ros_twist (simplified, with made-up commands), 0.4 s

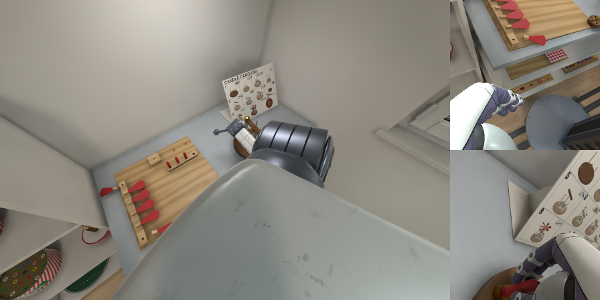R 344 -609 832, -13 -20 -97, 57 -81 9, 7, tips 15 36 124, 24 57 126, 7 58 125, -10 41 59, -21 40 53. L 151 333 1006, -57 -37 -74, -79 49 37, 96, tips 15 12 123, 21 -106 124, 4 -106 125, -13 -107 122, -28 -104 102. Base. Head -58 55. Camera 88 -61 1521, 30 -49 -82, -85 -53 0

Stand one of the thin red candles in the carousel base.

right_twist: {linear: {x: 0.000, y: 0.000, z: 0.000}, angular: {x: 0.00, y: 0.00, z: 0.00}}
right_gripper: {position: 0.009}
right_thumb: {thumb_x: -0.002, thumb_y: -0.025, thumb_z: 0.005}
right_index: {index_x: 0.002, index_y: 0.017, index_z: 0.003}
right_middle: {middle_x: 0.000, middle_y: 0.012, middle_z: 0.003}
right_ring: {ring_x: 0.000, ring_y: 0.000, ring_z: 0.000}
right_little: {little_x: 0.000, little_y: 0.000, little_z: 0.000}
left_twist: {linear: {x: 0.000, y: 0.000, z: 0.000}, angular: {x: 0.00, y: 0.00, z: 0.00}}
left_gripper: {position: 0.096}
left_thumb: {thumb_x: 0.000, thumb_y: 0.000, thumb_z: 0.000}
left_index: {index_x: 0.000, index_y: 0.000, index_z: 0.000}
left_middle: {middle_x: 0.000, middle_y: 0.000, middle_z: 0.000}
left_ring: {ring_x: 0.000, ring_y: 0.000, ring_z: 0.000}
left_little: {little_x: 0.000, little_y: 0.000, little_z: 0.000}
cmd_vel: {linear: {x: 0.000, y: 0.000}, angular: {z: 0.000}}
head: {pan: 0.00, tilt: 0.00}
